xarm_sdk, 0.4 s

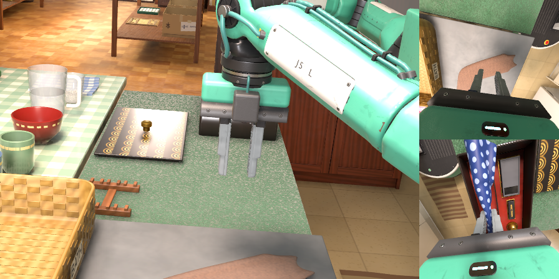R 415 -432 851, 0 1 -100, 100 0 0, 13. L 494 337 913, 0 -1 -100, -100 0 0, 28. Base. Camera 550 1092 1229, -2 -94 -35, -100 -1 8
right.set_servo_cartesian([415.5, -432.3, 851.1, -179.8, -0.8, 89.9])
right.set_gripper_position(103)
left.set_servo_cartesian([493.8, 336.8, 913.0, -179.9, -0.3, -89.9])
left.set_gripper_position(213)
base.move(0.0, 0.0, 0.0)

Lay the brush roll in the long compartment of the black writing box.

right.set_servo_cartesian([405.2, -460.1, 851.0, -179.6, -0.3, 89.9])
right.set_gripper_position(95)
left.set_servo_cartesian([493.7, 336.7, 913.1, -179.9, -0.4, -89.9])
base.move(0.0, -0.1, 0.0)
